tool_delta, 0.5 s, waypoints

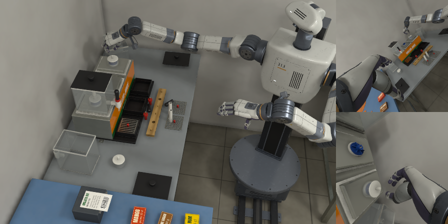R -301 1240 1635, -23 88 41, -94 -9 -33, 24, tips 15 27 125, 23 66 126, 6 65 125, -10 40 66, -22 39 60. L 265 1069 974, -31 93 19, 80 36 -48, 96, tips 15 12 123, 21 -106 124, 4 -106 125, -13 -107 122, -28 -104 102. Base. Camera 1527, 0 73 68, 100 -1 0

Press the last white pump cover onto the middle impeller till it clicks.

R500500500500500500499t500500500i500500500m500500500r500500500l500500500 B565525500
